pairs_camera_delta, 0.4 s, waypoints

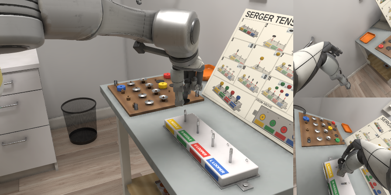R 93 10 752, 2 91 42, 41 -39 82, 10, tips 17 33 122, 18 71 123, 7 48 71, -11 45 63. L -91 -388 1197, 4 91 41, -97 13 -20, 104, tips 9 10 133, 25 -112 135, 6 -113 135, -11 -113 131. Base. Camera 1222, -4 -91 -41

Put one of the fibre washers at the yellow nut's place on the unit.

R: position x=+6 y=+10 z=-3 rotation rx=-0.4 ry=+0.7 rz=-0.5 grip=-10 thumb thumb_x=-1 thumb_y=+3 thumb_z=-1 index index_x=+0 index_y=-3 index_z=-1 middle middle_x=+0 middle_y=+0 middle_z=+1 ring ring_x=+0 ring_y=-1 ring_z=+1 | L: position x=+0 y=+0 z=+0 | base forward=+0 left=+0 turn_left=+0.0
